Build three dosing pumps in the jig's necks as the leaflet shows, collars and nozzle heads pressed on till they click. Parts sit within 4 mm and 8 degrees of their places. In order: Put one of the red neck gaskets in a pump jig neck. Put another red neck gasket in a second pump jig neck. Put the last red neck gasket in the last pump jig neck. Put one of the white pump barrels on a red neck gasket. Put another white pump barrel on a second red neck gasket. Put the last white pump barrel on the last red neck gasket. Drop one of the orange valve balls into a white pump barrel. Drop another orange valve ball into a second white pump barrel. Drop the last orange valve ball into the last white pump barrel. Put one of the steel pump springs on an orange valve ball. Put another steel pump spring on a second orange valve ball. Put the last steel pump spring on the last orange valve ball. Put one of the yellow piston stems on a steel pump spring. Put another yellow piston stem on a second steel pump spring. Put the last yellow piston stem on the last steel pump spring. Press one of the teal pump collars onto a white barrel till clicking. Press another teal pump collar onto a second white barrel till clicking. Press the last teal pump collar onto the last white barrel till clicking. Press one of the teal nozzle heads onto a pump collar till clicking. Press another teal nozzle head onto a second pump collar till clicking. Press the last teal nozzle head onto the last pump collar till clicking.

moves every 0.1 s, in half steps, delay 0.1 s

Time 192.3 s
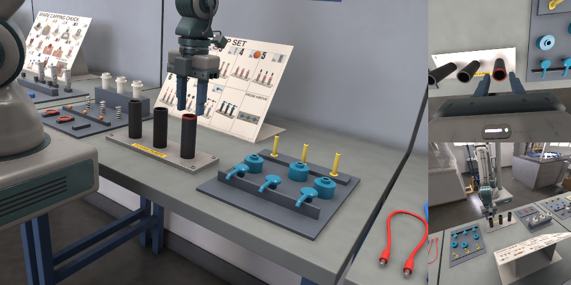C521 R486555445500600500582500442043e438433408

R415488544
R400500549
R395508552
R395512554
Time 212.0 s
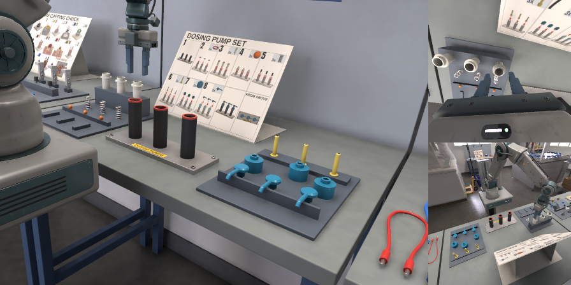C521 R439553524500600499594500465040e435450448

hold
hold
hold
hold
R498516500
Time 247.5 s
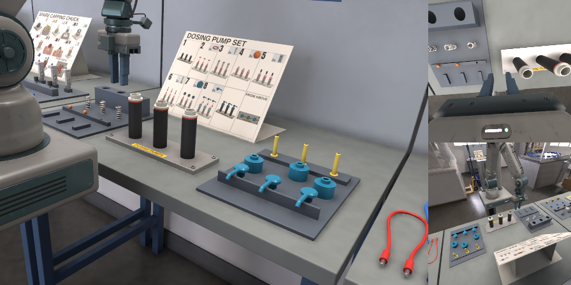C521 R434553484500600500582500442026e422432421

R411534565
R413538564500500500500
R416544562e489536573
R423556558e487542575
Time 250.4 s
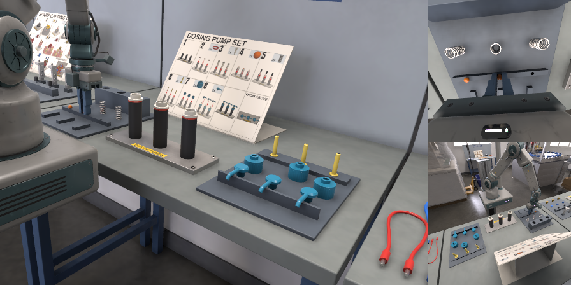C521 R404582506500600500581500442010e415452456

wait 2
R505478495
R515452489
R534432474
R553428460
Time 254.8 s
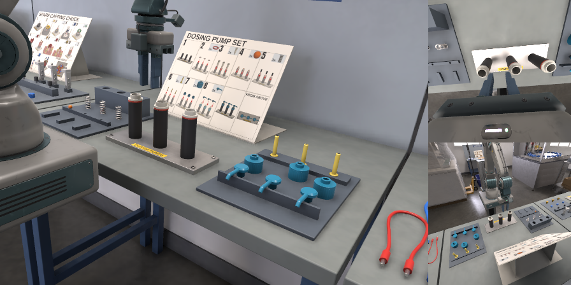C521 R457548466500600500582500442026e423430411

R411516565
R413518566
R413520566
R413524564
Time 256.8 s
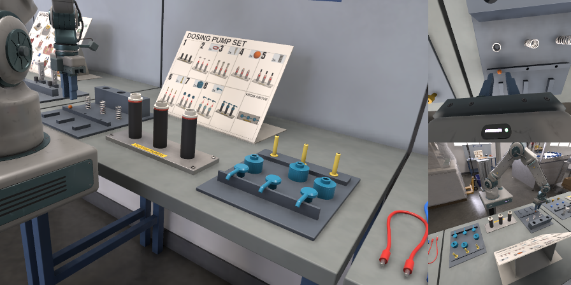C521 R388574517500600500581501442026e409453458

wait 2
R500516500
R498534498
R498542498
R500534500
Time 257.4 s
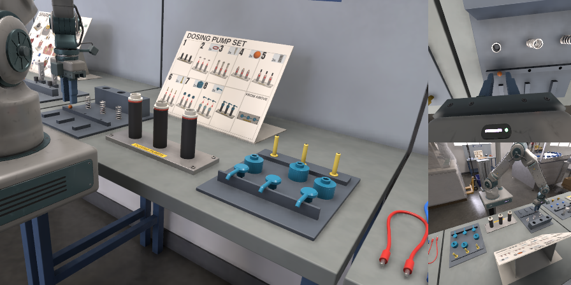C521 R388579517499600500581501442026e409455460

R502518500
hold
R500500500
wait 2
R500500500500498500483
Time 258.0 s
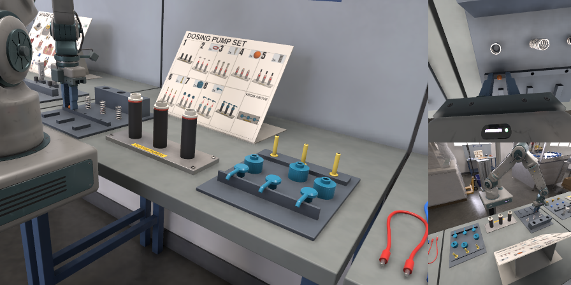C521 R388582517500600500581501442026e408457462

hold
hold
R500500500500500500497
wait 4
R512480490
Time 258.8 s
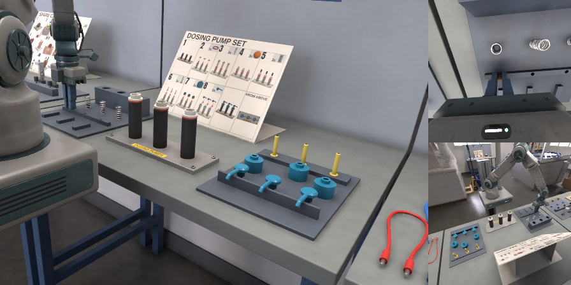C521 R388582517500600500582501443010e408457462

R526460481
R550444463
R568442449
R580444441
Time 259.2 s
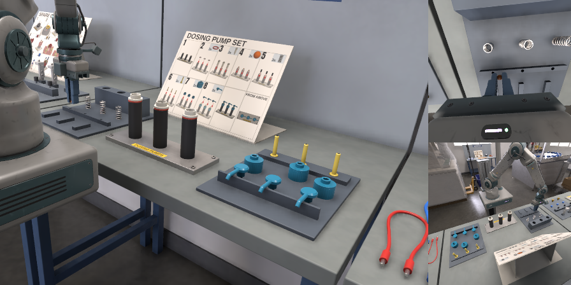C521 R393576513500600501582501443010e411452456

R582448437
R585452436
R585454436
R585458436
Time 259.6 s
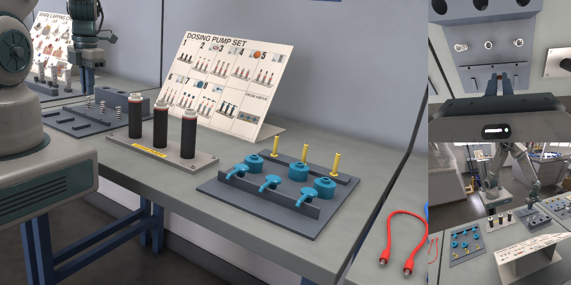C521 R410565501500600501582501443010e419441441

R587460436
R587462434
R587464434
R587468434
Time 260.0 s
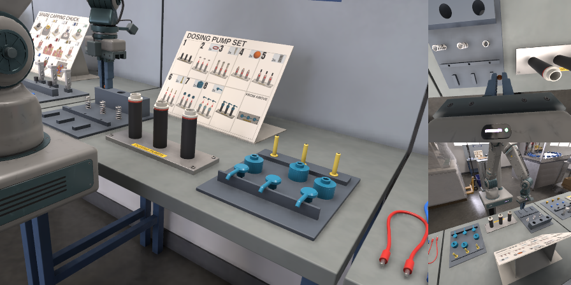C521 R428556487500600501582501443010e422434426

R587474436
R577488442
R563502454
R536518475498500500500
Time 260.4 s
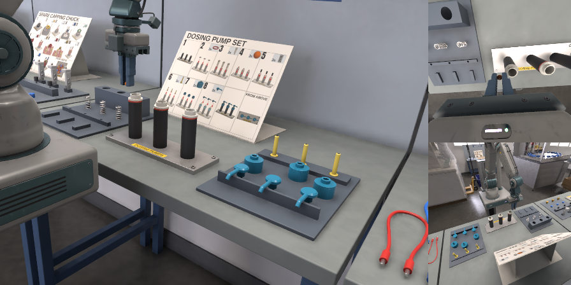C521 R446551473500600501582501443010e424431414

R514524491
R502518500
hold
R500500500
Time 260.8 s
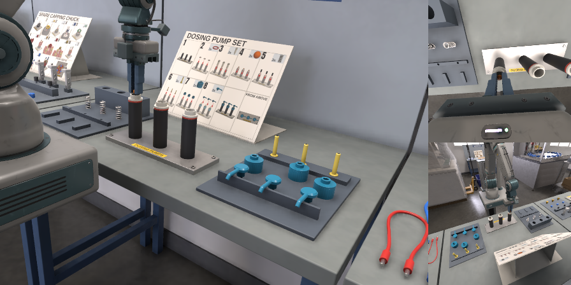C521 R449555471500600500582500443010e426432416

hold
hold
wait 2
R500500500500500500506
hold
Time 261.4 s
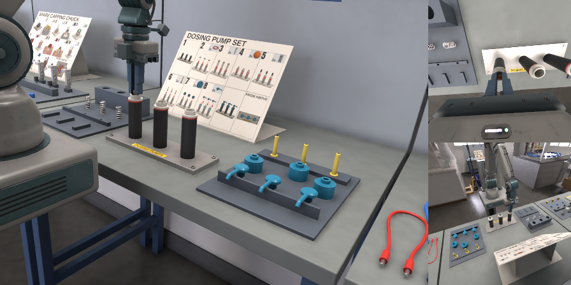C521 R449555471500600500582500443010e426432416

hold
hold
hold
hold
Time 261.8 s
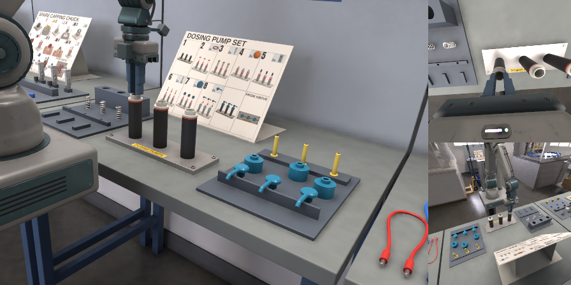C521 R449555471500600500582500443016e426432416

hold
hold
hold
R497480505500500500516
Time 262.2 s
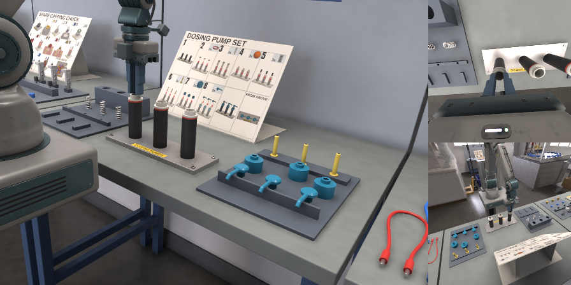C521 R449555471500600500582500443016e426432416

R491464514
R475472540
R462496566
R453518588
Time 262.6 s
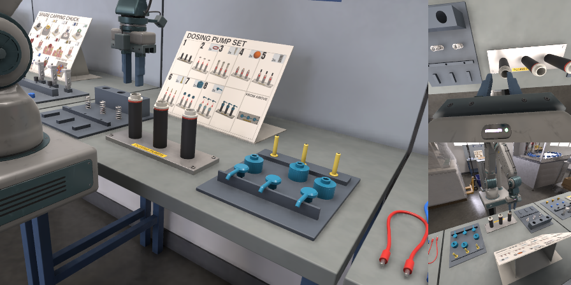C521 R445550478500600500582500443032e424432418

R448530593
R447540591
R449548590502502500500
R454554583e512546582
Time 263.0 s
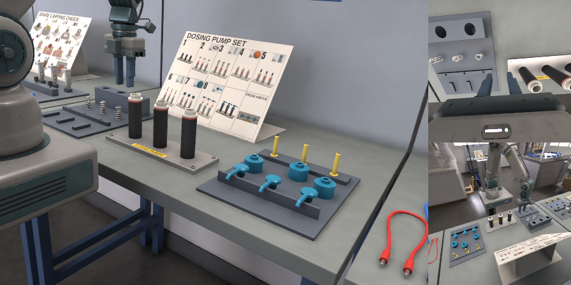C521 R436557495500600500582500443032e427436430

R458558573
R472552549
R485542525
R496524507
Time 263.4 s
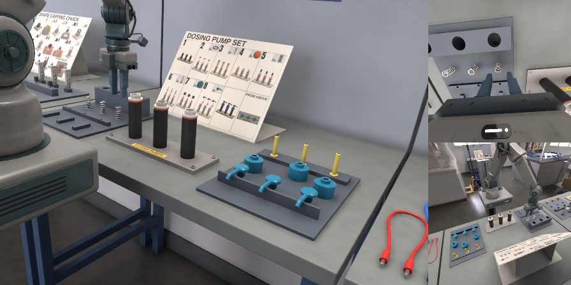C521 R428569508500600500581500442032e428447447

hold
hold
hold
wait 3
R500518500
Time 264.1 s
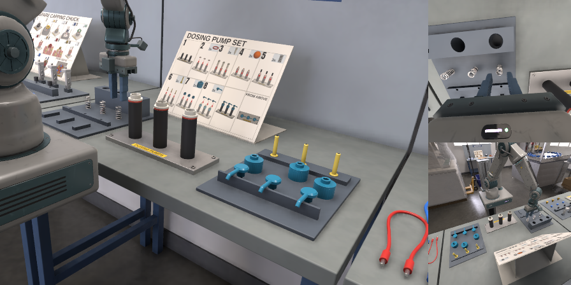C521 R428570508500600501581501442032e428447447

R500534500
R500540500
R500532500
R500520498
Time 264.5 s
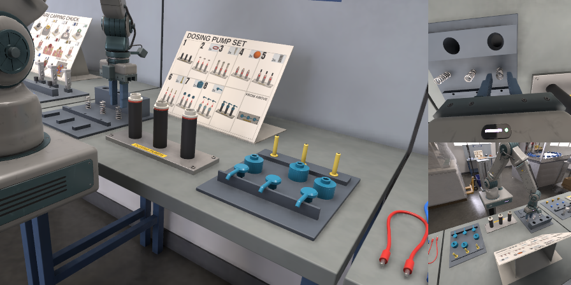C521 R428576509500600501582501442032e429450451

hold
hold
hold
hold
R500500500500500500482
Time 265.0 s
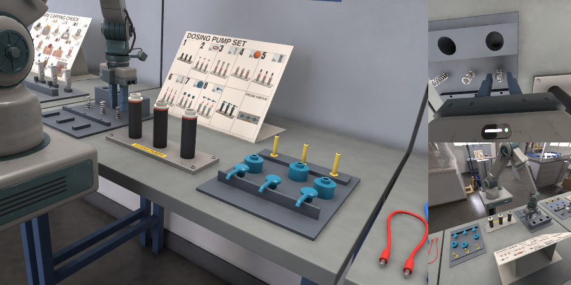C521 R428578508500600501581501442032e429451452

hold
hold
R500500500500500500495
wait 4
R500474500
R502446498
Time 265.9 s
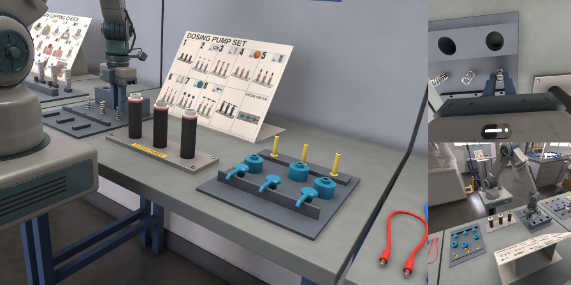C521 R428577508500600501582501442017e429450451

R511422488
R524420474
R542428454
R560438435
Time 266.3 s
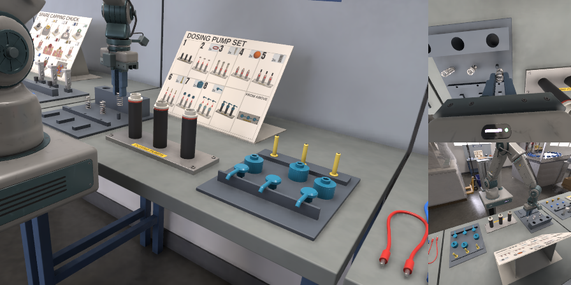C521 R430564506500600501581501442017e428444443

R571450423
R574456419
R572462419
R574464417
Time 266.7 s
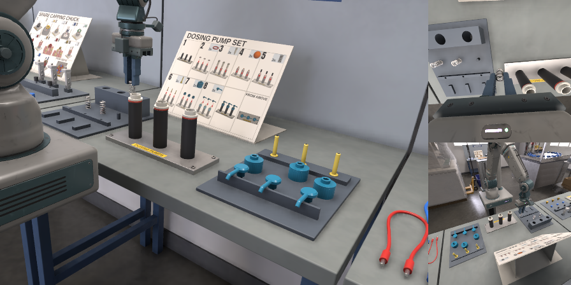C521 R446552489500600501582501442017e429434423

R576468418
R577472416
R577474416
R577476416
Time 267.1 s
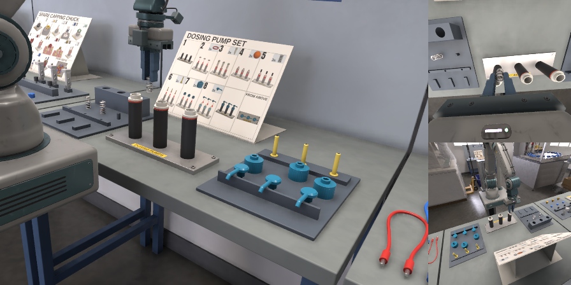C521 R461546472500600501582501442017e427431412

R577480416
R577484416
R576490420
R571498425
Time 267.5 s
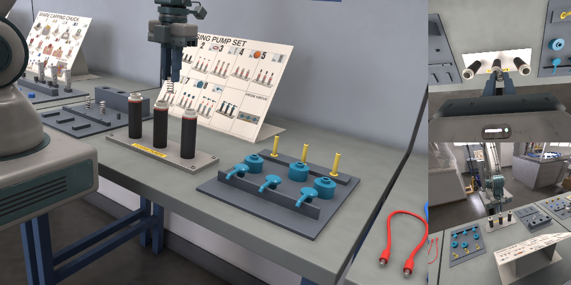C521 R477542455500600501582500442017e427430406

R552510443498500500500
R532520466
R513516486
R503508496
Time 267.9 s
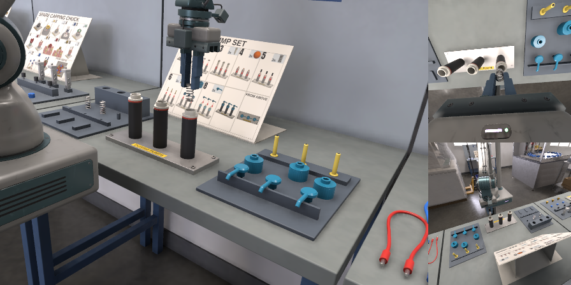C521 R486544445500600500582500442017e431430405

hold
hold
hold
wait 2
R500510500
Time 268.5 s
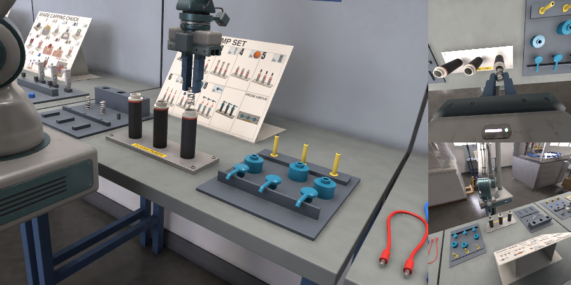C521 R486545445500600500582500442017e431430405

R500524502
R500534502
R502538502
R500536500
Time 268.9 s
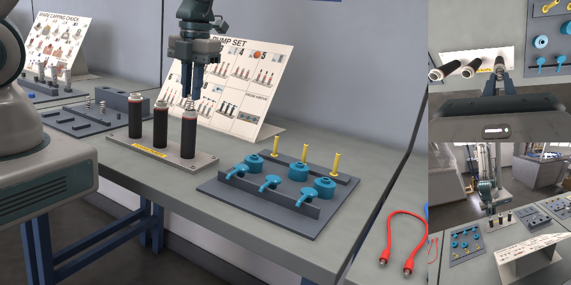C521 R486550445500600500582500442017e433431407

R500530500
R500518500
hold
hold
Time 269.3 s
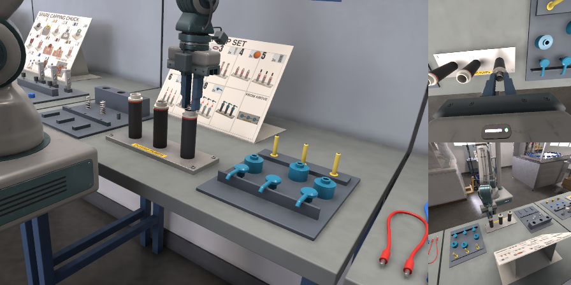C521 R486555445500600500582500442017e437433409

hold
hold
R500500500500500500515
hold
hold
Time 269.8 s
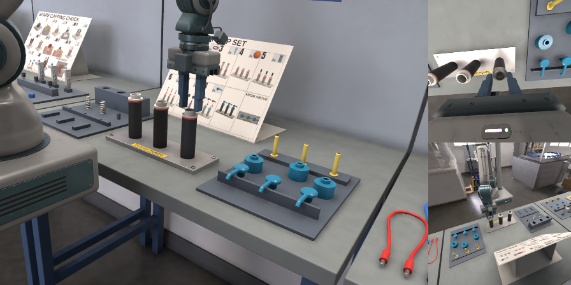C521 R486555445500600500582500442032e437433409

hold
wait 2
R495478503
R487460512
R466458536
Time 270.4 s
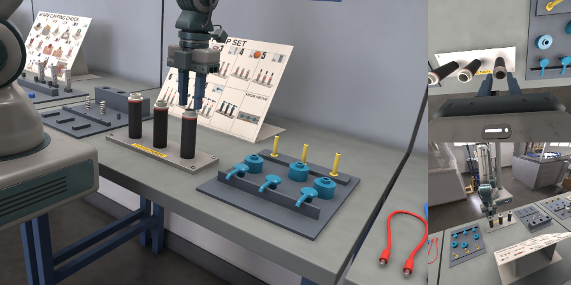C521 R486552446500600500582500442032e436433409

R443474558
R427488575
R421500578
R418506579
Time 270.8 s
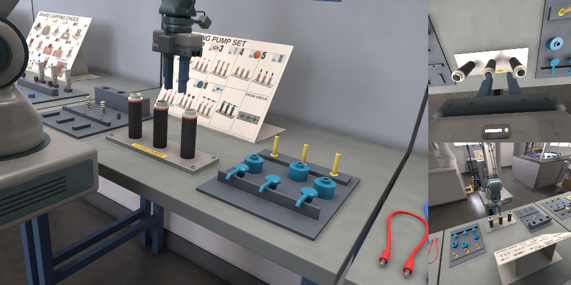C521 R474547458500600500582500442032e429431409

R420512582
R420514582
R420516582
R422518580e505514544
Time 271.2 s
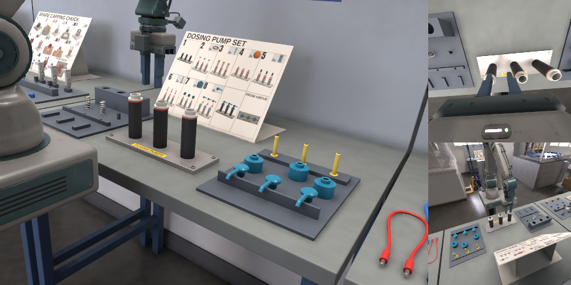C521 R457550474500600500582500442032e428432415

R422520580
R422522580
R420524580
R421526578
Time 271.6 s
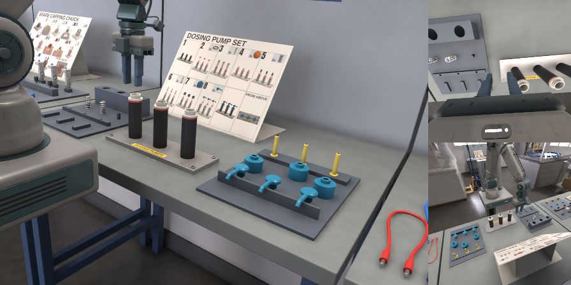C521 R441554491500600500582500442032e428435426

R423528578
R423530578
R425532578
R428536573
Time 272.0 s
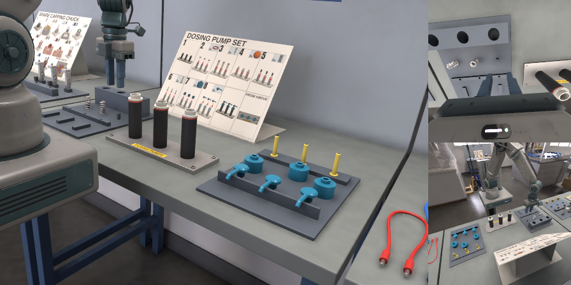C521 R425560507500600500582500442032e426441440

R435540566
R454540546
R472534527
R490520510
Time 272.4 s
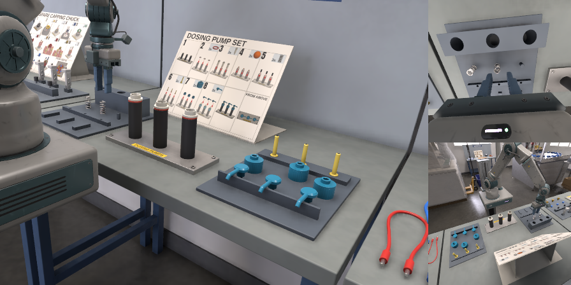C521 R414568519500600500582500442032e421450453

hold
hold
hold
hold
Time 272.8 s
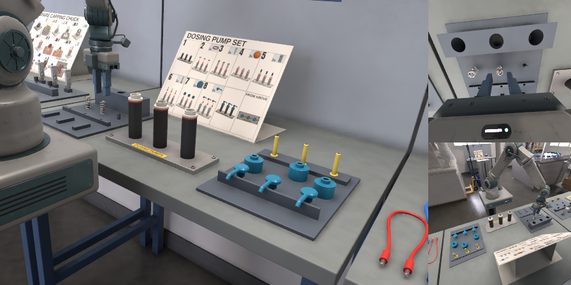C521 R413570519500600500582501442032e421452455

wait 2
R500518498
R500534498502498498500
R500540498
R500532500
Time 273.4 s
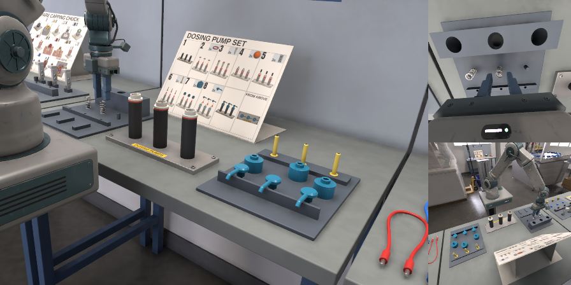C521 R413574519500600501582501443032e421453456

R500520500
R500508500
hold
hold
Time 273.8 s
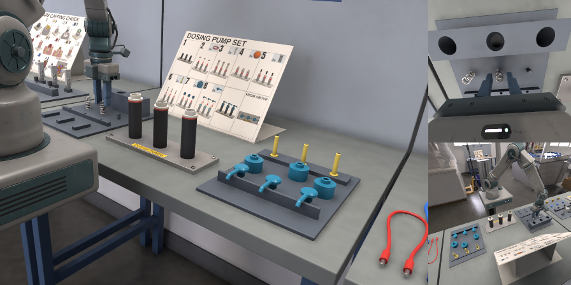C521 R413578519500600501582501443032e421455459

hold
R500500500500500500482
hold
hold
hold
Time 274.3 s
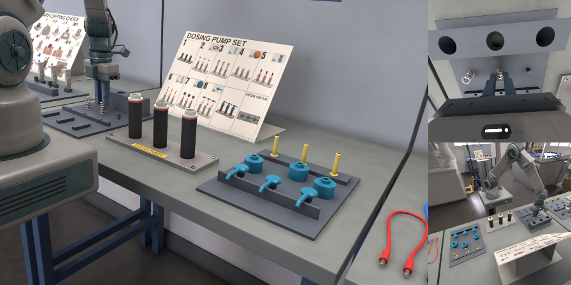C521 R413578519500600501582501443017e421455458

hold
R500500500500500500495
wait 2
R500474500
R502448498
R510426490
R521422476
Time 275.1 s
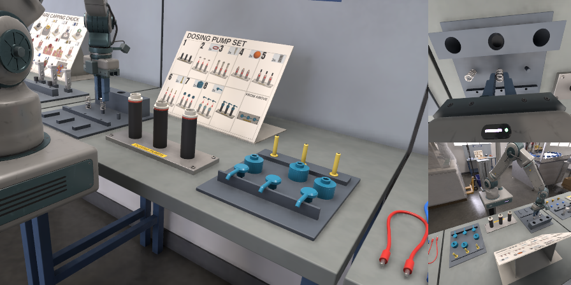C521 R413573519500600501582501443017e421452456

R539426457
R556436438
R566448426
R571456423
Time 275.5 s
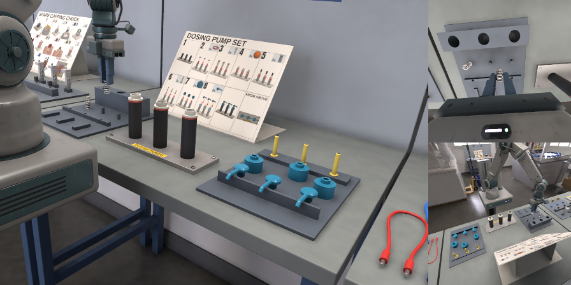C521 R420558511500600502582501443017e422443443

R571462421
R572464419
R572468419
R574470419
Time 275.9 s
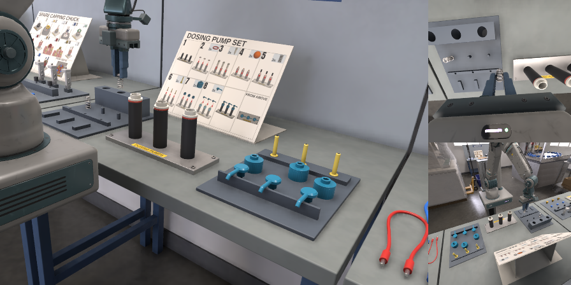C521 R435550495500600502582501443017e424435427

R574474419
R574476419
R574480417
R574482417
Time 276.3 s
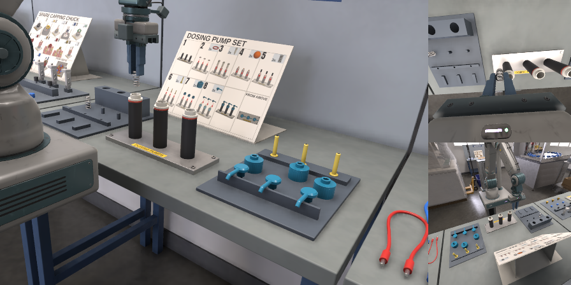C521 R450544478501600502582500443017e423430414

R572490419
R566498426
R550510447
R529520469
